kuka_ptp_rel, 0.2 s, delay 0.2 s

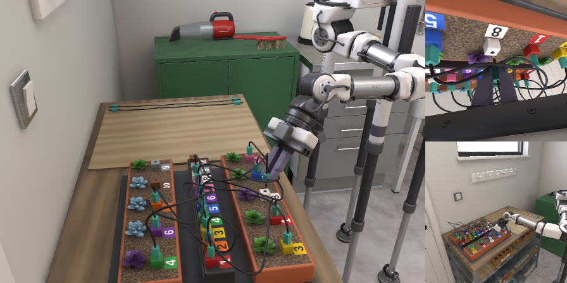R joints -103 83 86 107 112 59 155, 690 414 119, 61 21 -76, -31 95 1, 11. Torso joints 677. Base. Camera 1076 1047 609, -32 -81 -48, -93 37 -1

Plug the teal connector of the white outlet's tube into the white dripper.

PTP_REL {A1 0.12, A2 -0.33, A3 0.44, A4 -0.10, A5 0.53, A6 -0.30, A7 -0.14}
GRIP(0.0)
